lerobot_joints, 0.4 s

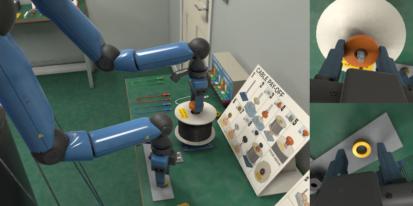R joints -16 1 88 0 -89 39, 430 -117 841, 0 0 -100, -40 -92 0, 50. L joints -13 30 73 0 -103 14, 596 95 980, 0 0 -100, 1 -100 0, 53. Torso joints 802. Base. Camera 325 -858 1630, 10 83 -54, 99 -14 -4
{"right_j1.pos": -15.8, "right_j2.pos": 1.2, "right_j3.pos": 88.3, "right_j4.pos": 0.1, "right_j5.pos": -89.2, "right_j6.pos": 39.4, "right_grip.pos": 53, "left_j1.pos": -13.2, "left_j2.pos": 29.7, "left_j3.pos": 73.0, "left_j4.pos": -0.2, "left_j5.pos": -102.8, "left_j6.pos": 13.6, "left_grip.pos": 56, "t1.pos": 802.3, "forward.pos": 0.0, "left.pos": 0.0, "turn_left.pos": 0.0}

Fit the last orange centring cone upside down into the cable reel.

{"right_j1.pos": -15.7, "right_j2.pos": 1.2, "right_j3.pos": 88.1, "right_j4.pos": 0.1, "right_j5.pos": -89.0, "right_j6.pos": 39.3, "right_grip.pos": 53, "left_j1.pos": -13.2, "left_j2.pos": 29.6, "left_j3.pos": 71.0, "left_j4.pos": -0.2, "left_j5.pos": -100.6, "left_j6.pos": 13.6, "left_grip.pos": 46, "t1.pos": 802.3, "forward.pos": -0.1, "left.pos": 0.0, "turn_left.pos": 0.0}
